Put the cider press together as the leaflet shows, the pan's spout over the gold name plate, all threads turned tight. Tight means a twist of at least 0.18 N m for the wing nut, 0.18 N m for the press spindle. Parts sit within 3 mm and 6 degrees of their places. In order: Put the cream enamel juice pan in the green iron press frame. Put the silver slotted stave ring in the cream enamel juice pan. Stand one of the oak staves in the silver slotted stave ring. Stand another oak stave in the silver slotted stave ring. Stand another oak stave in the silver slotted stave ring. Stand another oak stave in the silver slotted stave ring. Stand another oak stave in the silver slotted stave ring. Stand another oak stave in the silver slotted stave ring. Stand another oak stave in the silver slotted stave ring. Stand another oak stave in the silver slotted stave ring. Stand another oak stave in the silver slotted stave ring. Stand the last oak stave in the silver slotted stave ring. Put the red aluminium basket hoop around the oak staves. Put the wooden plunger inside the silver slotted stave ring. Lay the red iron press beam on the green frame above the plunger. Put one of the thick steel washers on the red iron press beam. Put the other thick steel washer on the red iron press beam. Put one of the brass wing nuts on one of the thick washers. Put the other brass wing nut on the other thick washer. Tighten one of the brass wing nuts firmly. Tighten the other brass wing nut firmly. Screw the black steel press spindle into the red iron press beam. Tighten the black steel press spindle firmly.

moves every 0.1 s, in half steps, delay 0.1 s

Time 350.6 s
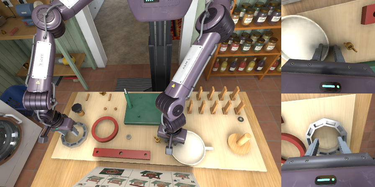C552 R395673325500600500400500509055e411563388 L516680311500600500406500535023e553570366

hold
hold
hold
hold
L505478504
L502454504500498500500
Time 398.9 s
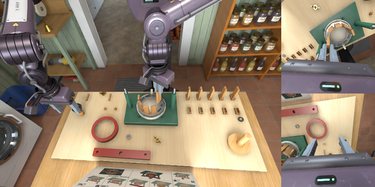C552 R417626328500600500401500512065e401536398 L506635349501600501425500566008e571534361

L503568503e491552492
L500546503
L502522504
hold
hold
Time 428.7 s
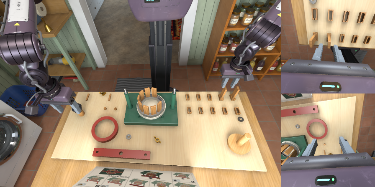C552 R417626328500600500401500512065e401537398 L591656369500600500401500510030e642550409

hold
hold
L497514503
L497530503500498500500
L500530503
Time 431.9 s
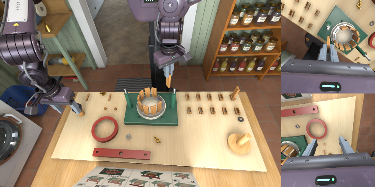C552 R416626328500600500401500512065e401536398 L512625365501600501412501452008e579528363

L483564502499496502500
L502578501
L504580501
L504568501
L503548503
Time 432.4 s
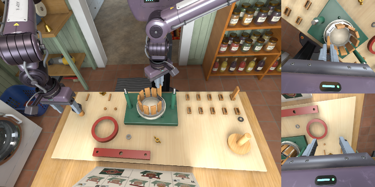C552 R417626328500600500401500512065e401536398 L508644365500600501414501449008e572541360

L503524503
hold
L503498503
hold
hold
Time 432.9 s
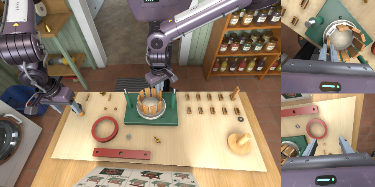C552 R417626328500600500401500512065e401536398 L508648365500600500414500449008e572543360

hold
hold
L503498503
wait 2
L504504501
L504512501
L503518503
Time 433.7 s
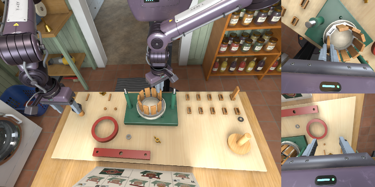C552 R417626328500600500401500512065e401536398 L508649365500600500414500449008e572543360

L502520504
L503518503
L500514503
hold
L503502503
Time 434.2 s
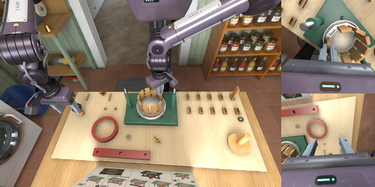C552 R417626328500600500401500512065e401536398 L508654365500600500414500449008e571546360

hold
hold
L503500503500500500514
hold
hold
hold
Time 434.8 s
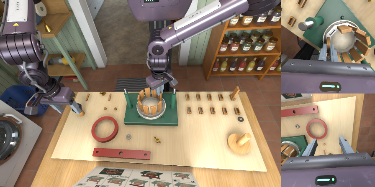C552 R417626328500600500401500512065e401536398 L508654365500600500414500449010e571546360

L502498501
hold
L502486501
L502468501
L513450503
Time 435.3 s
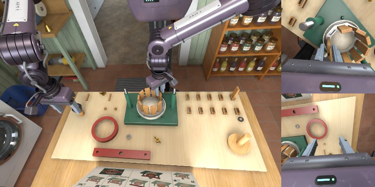C552 R417626328500600500401500512065e401536398 L508652365500600500414500449022e572544360

L532438506500504500500
L566444505500512500508
L605466505500520500500
L630490507500524500500
L637504508500526500500
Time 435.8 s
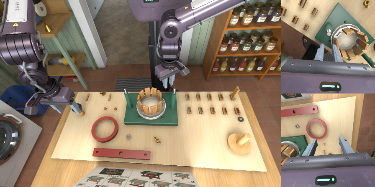C552 R417626328500600500401500512065e401536398 L526640365500600500409500459022e595536365

L635514506500526500500e616494555
L631520508500526500500e615516568
L629524508501526498500e623542584
L631528508501526498500e616552602
L634530508500524500500e598548613
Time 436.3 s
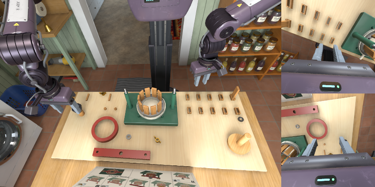C552 R417626328500600500401500512065e401536398 L562645367500600500402500483030e629543387

L633532507500524500500e580542616
L630534507498526499500
L624534507498524499500
L603528505501520498500
L571520505501514498500
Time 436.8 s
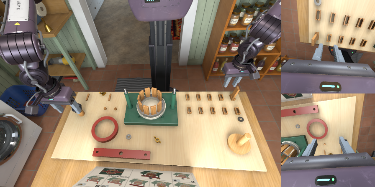C552 R417625328500600500401500512065e401537398 L598654368499600500400499505030e644550416

L539510504498508499500
L514502502498504499500
hold
hold
hold
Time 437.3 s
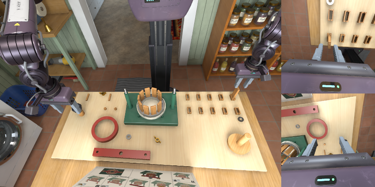C552 R417626328500600500401500512065e401537398 L606657368500600500401500511030e645550420

hold
hold
L496500502
hold
hold
hold
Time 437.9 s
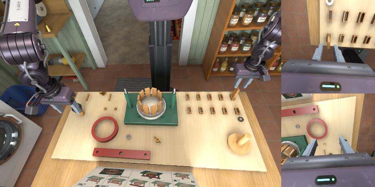C552 R417626328500600500401500512065e401537398 L605657368500600500401500511030e645550419

L497514503
L497530503
L499528502
L499520502500498500470
L500510503
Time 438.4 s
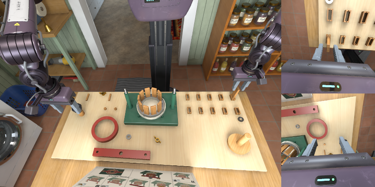C552 R417626328500600500401500512065e401537398 L605663368500600500401500510030e644551415

hold
hold
hold
hold
hold
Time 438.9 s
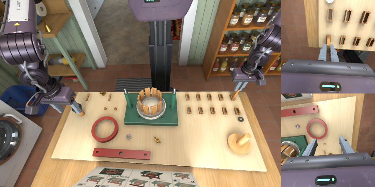C552 R417625328500600500401500512065e401537398 L605663368500600500400500510008e644551416

hold
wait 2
L499482502
L497460503
L482440509
L462428515
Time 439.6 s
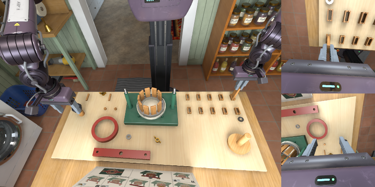C552 R417626328500600500401500512065e401537398 L604657368500600500400500510008e645550419

L432424522
L404428527
L387436526
L381444521
L378450512e444466377
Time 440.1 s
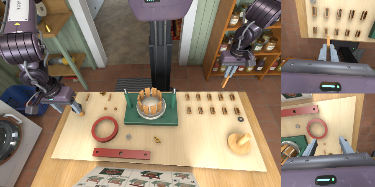C552 R417625328500600500401500512065e401537397 L581638374500600500400500510008e640547405

L374454504e417440368
L376458496e395430376
L377460488e383426397
L376464477500498503500e380442418
L378470468e379450438
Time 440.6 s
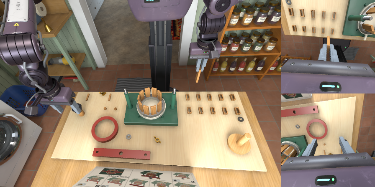C552 R417626328500600500401500512065e401536398 L546626373501600500400501510008e611529374

L381478458e378458453
L386486449e383480462
L396502447
L413520451499500502500
L450546469
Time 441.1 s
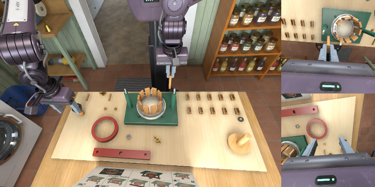C552 R417626328500600500401500512065e401536398 L514623359500600501400500509008e580526364

L485568487
L503582497
L506584502
L503570503
L502548501
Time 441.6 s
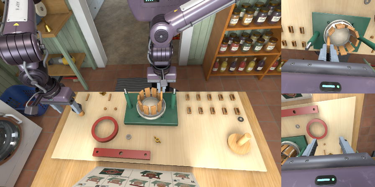C552 R417625328500600500401500512065e401536398 L510643356500600501400500509008e574538361

L502524501
hold
hold
hold
hold
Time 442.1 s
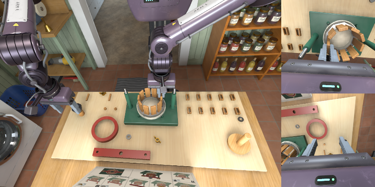C552 R417626328500600500401500512065e401536398 L510648356500600500400500509008e573540361

hold
L503500503
L506500502
hold
L503498503
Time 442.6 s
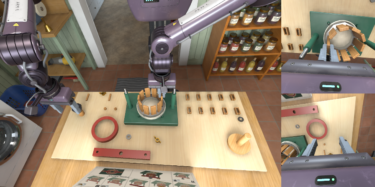C552 R417626328500600500401500512065e401536398 L510648356500600500400500509008e574540361

hold
hold
L502504501
L502510501
L502516504
L502520504
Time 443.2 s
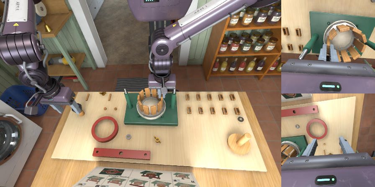C552 R417626328500600500401500512065e401536398 L510651356500600500400500509008e573542360

L502518504
L503514503
hold
hold
L502498501
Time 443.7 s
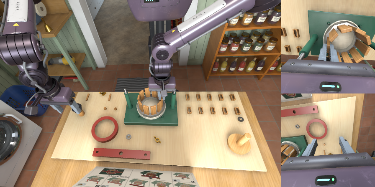C552 R417626328500600500401500512065e401536398 L510654356500600500400500509008e573544360

hold
L502500501500498500514
L503500503
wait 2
R505500504 L502494501
R512510505 L502478501
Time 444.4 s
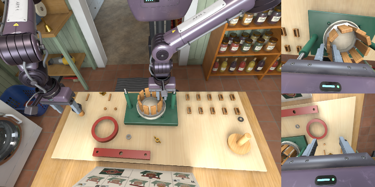C552 R417626328500600500401500512065e401536398 L510654356500600500400500508022e573544360

R523524506500498500500 L503454503
R544548510 L503418503
R558568515500498500500 L507390501500500500528
R564576514 L526380488
R562574513499498502500 L549388473500502500500
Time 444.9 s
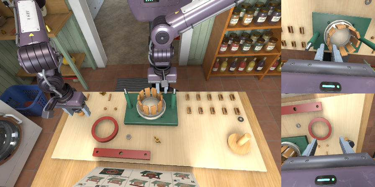C552 R427639330500600500401500510065e404543394 L511634356500600500400500508022e580531363

R549556513 L577412455
R532532508498498499500 L600440443501502498500e574464530
R515514504 L609466435501504498500e571478531
L612486432e565494528
L615502431500502500500e558506525
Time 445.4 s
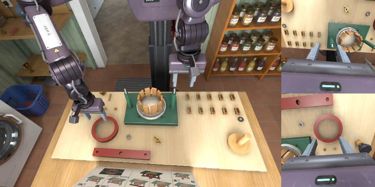C552 R436650331500600500400500509065e406547391 L535616340500600500401500511050e601522371

L615510431500502500500e544510519
L612518432e531512513
L612524432498502499500
L608528436498504499500
L598530441
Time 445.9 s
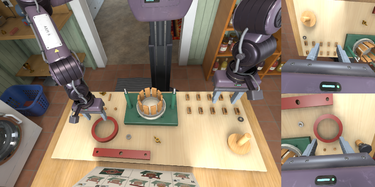C552 R436650331500600500400500509065e406547391 L566621321500600500401500513050e611526376

L574524455
L546514473498502499500
L520504488
hold
L499500504
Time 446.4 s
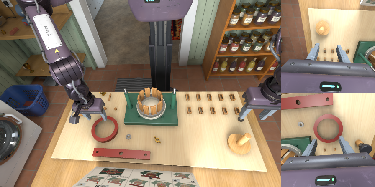C552 R436650331500600500400500509065e405547391 L581625311500600500401500515050e612529375

hold
hold
hold
hold
L497498503
hold
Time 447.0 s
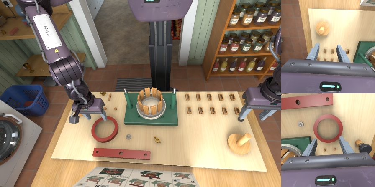C552 R436650331500600500400500509065e406547391 L581626311500600500401500514050e612529375

L499498504
hold
hold
R500502503 L500504503
R500514503e509512492 L500514503e492522494
R500530503e509528492 L500530503e494540495
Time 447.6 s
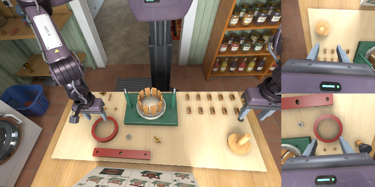C552 R436651332500600500400500509065e406548391 L580627312500600500401500514050e612530375

R502542501e506544492 L500544503e494550495
R500550500e506552492 L499550502e492552494
R500554503e506552492 L500552503e491552492
R500548503e506550492 L500546503e492548494
R500540503e505546494 L500540503e492546494
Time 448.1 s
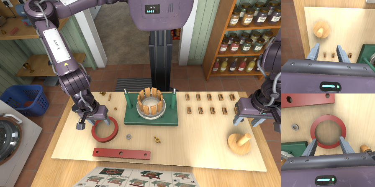C552 R436666331500600500400500509065e406561391 L580641311500600500401500514050e612544375

R499536504e505542494 L500536503e492544494
R500528503e504536495 L500530503e493538496
R500514503e504524495 L500516503e493524496
hold
L500496503
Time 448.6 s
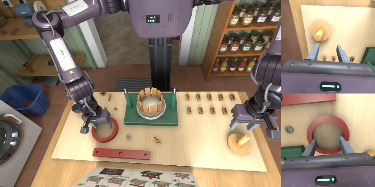C552 R436672332500600500400500509065e406568391 L580648311500600500401500514050e612551375

hold
hold
R500504500 L518508491
R500506500 L534516481
R500504500 L540520476
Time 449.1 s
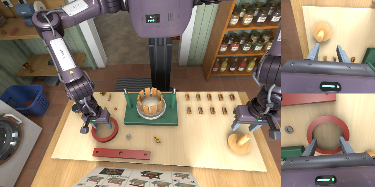C552 R436673331500600500400500509065e406568391 L584649309500600500401500514050e612552374

L536518478e489528485
L522510490500500500500e493526489
L508502499
hold
L499498504500500500500
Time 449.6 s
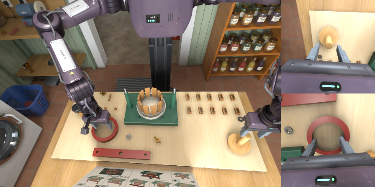C552 R436673331500600500400500509065e406569391 L589652306500600500401500514050e611556373

hold
hold
R499500502
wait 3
R500508503
R502518504
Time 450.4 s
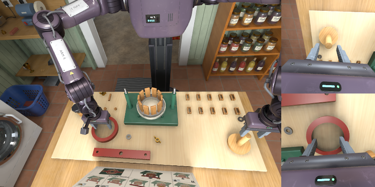C552 R436673331500600500400500509065e406569391 L589652306500600500401500514050e611556373

R502518504502500501500
R500514503502500501521
hold
hold
hold
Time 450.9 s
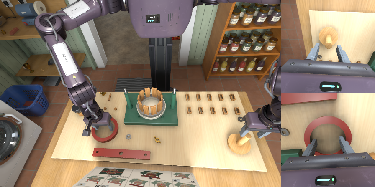C552 R436677331500600501400499509065e407571390 L589652306500600500401500514050e611556373

hold
hold
hold
hold
R500482503
R504460501
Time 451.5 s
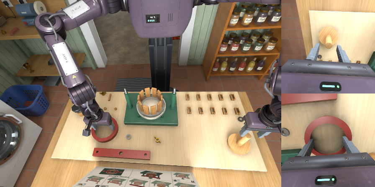C552 R436677332500600501400499509083e407570390 L589652306500600500401500514050e611556373

R525428495
R550406493
R579406493
R599416497500500500500e549448466
R611428504e558440465
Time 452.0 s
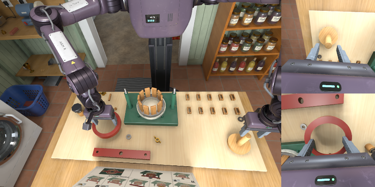C552 R452654330500600500400500509083e412559387 L589652306500600500401500514050e611556373

R615438518e561448468
R616450539e556458474
R610458555e552460481
R600470573e543472486
R589480584e537476490
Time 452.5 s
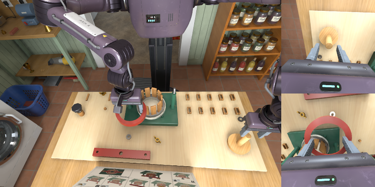C552 R481642339499600500400499509083e426547381 L589652306500600500401500514050e611556373

R570494582e533478491
R552510572e526492491
R529522550
R511526527
R504518511
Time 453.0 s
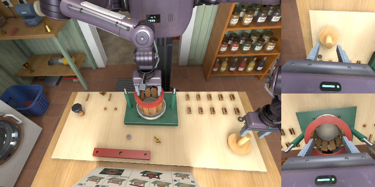C552 R496643357499600500400499509083e431546379 L590652306500600500401500514050e611556373

hold
hold
hold
hold
hold
